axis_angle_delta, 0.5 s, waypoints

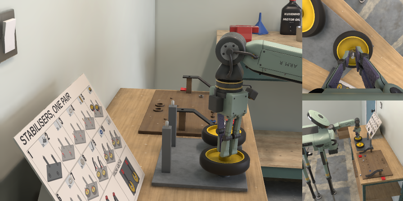R 620 298 89, 0 0 -100, -52 85 -1, 16. Base. Camera 785 1391 551, 2 -95 -30, -100 -2 0

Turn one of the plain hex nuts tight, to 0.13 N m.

position: 0.0 0.0 0.0; rotation: 0.00 0.00 -1.00 33.4; gripper: 3.1
base: 0.0 0.0 0.0
